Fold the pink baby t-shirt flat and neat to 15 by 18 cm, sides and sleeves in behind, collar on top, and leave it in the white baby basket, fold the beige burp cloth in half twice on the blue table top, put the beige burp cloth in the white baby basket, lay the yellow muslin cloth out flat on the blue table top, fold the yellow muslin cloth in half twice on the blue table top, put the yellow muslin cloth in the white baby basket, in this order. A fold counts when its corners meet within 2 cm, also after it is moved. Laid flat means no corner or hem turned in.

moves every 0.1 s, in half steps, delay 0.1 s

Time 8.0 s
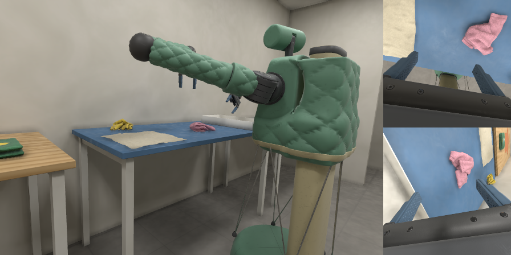C508 R575521691453564439448425460110e726502704 L494488605500600500572500570110e449451488

R447502477505494491500e423496534 L501498497
R449500478506494490500e422490533
R451500477508494489500e423490530
R451498477508494489500e423486528
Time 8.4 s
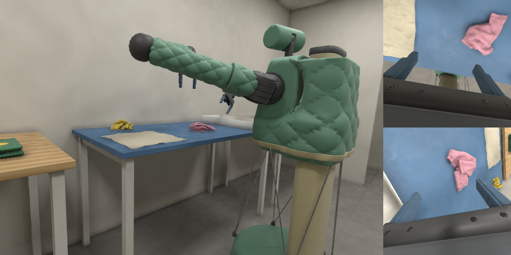C508 R565522687461570440445430454110e711500710 L494488605500600500572500570110e449451489

R451498477510496489500e422478526
R454498478512496488500e423474524
R457494479513494490500e424470521
R457494480513496490500e431468517
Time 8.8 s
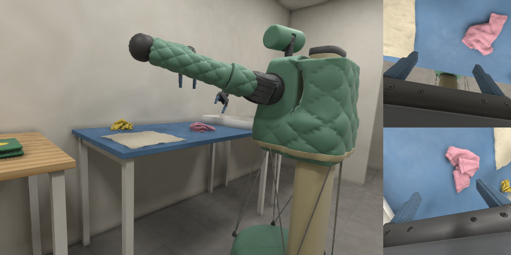C508 R554522683469578445441439447110e697494715 L494488605500600500572500570110e449451489

R462494480513498490500e432466515
R465494481513496490500e434464514
R466494485513496490500e434464509
R468490489515498490500e435458507
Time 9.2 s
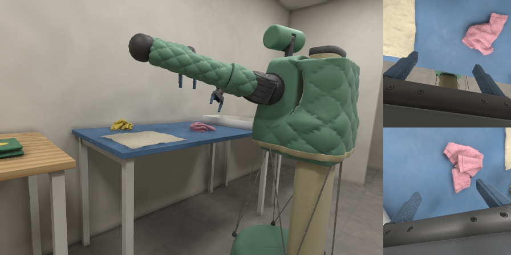C508 R546521679477585452438449440110e684485717 L494488605500600500572500570110e449451489

R470494488515500490500e438462505
R473490491515500490500e444458502
R476490491515498490500e447456501
R477490493516500492500e448456498
